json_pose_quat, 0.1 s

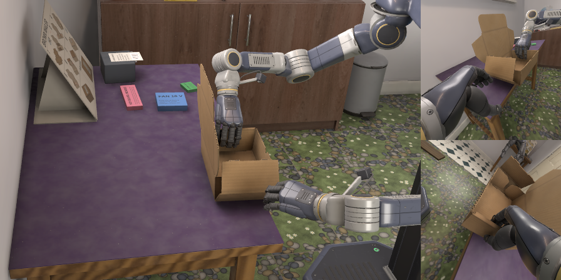R 559 -104 33, 1 0 -100, 7 100 0, 3, tips 16 34 124, 24 52 125, 4 53 124, -13 54 121, -28 53 110. L 520 274 90, -3 -58 -81, -75 55 -37, 59, tips 15 -9 125, 21 -84 126, 4 -84 125, -12 -85 122, -28 -87 109. Base. Camera 968 1250 876, -21 -83 -51, -98 21 7
{"right": {"position": [0.559, -0.104, 0.033], "rotation": [0.007, 0.036, 0.999, 0.002], "gripper": 0.003, "thumb": [0.016, 0.034, 0.124], "index": [0.024, 0.052, 0.125], "middle": [0.004, 0.053, 0.124], "ring": [-0.013, 0.054, 0.121], "little": [-0.028, 0.053, 0.110]}, "left": {"position": [0.520, 0.274, 0.090], "rotation": [0.139, 0.386, -0.870, 0.273], "gripper": 0.059, "thumb": [0.015, -0.009, 0.125], "index": [0.021, -0.084, 0.126], "middle": [0.004, -0.084, 0.125], "ring": [-0.012, -0.085, 0.122], "little": [-0.028, -0.087, 0.109]}, "base": [0.000, 0.000, 0.000]}

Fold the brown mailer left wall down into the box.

{"right": {"position": [0.559, -0.105, 0.020], "rotation": [0.000, 0.039, 0.999, 0.001], "gripper": 0.000, "thumb": [0.019, 0.065, 0.110], "index": [0.020, 0.038, 0.119], "middle": [0.004, 0.046, 0.122], "ring": [-0.012, 0.050, 0.120], "little": [-0.027, 0.050, 0.109]}, "left": {"position": [0.523, 0.270, 0.068], "rotation": [0.135, 0.317, -0.886, 0.309], "gripper": 0.060}}
